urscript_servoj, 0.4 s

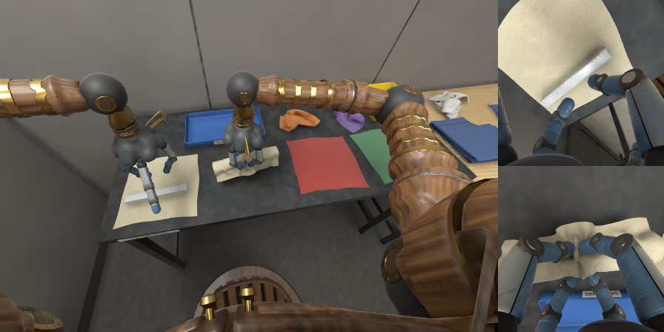R joints 37 81 -86 124 84 -98 43, 534 -69 99, 1 0 -100, 73 68 1, 32, tips 0 -26 178, 20 -11 175, -8 26 178, -24 13 177. L joints 59 105 -95 132 -81 76 -11, 508 224 131, -1 0 -100, 14 -99 0, 36, tips 0 28 179, 146 0 157, 0 -28 179, -146 0 157. Torso joints 268. Base. Head -10 54. Camera 109 -12 653, 58 -10 -81, -17 -99 0
servoj([0.6513, 1.4180, -1.5057, 2.1675, 1.4637, -1.7049, 0.7493]) # right
rq_move(213) # right
set_thumb([0.000, -0.026, 0.178]) # right
set_index([0.020, -0.011, 0.175]) # right
set_middle([-0.008, 0.026, 0.178]) # right
set_ring([-0.024, 0.013, 0.177]) # right
servoj([1.0319, 1.8396, -1.6609, 2.3056, -1.4222, 1.3291, -0.1855]) # left
rq_move(208) # left
set_thumb([0.000, 0.028, 0.179]) # left
set_index([0.146, 0.000, 0.157]) # left
set_middle([0.000, -0.028, 0.179]) # left
set_ring([-0.146, 0.000, 0.157]) # left
set_torso([0.268])
set_base([0.000, 0.000, 0.0000])
set_head([-0.1725, 0.9423])

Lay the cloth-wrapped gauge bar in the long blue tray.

servoj([0.6204, 1.4460, -1.5045, 2.1171, 1.3778, -1.6706, 0.7808]) # right
rq_move(233) # right
set_thumb([0.000, -0.007, 0.168]) # right
set_index([0.002, 0.000, 0.165]) # right
set_middle([0.000, 0.000, 0.163]) # right
set_ring([0.000, 0.000, 0.164]) # right
servoj([1.0327, 1.8407, -1.6590, 2.3059, -1.4203, 1.3297, -0.1860]) # left
rq_move(207) # left
set_index([0.146, 0.000, 0.158]) # left
set_middle([0.000, -0.029, 0.179]) # left
set_torso([0.267])
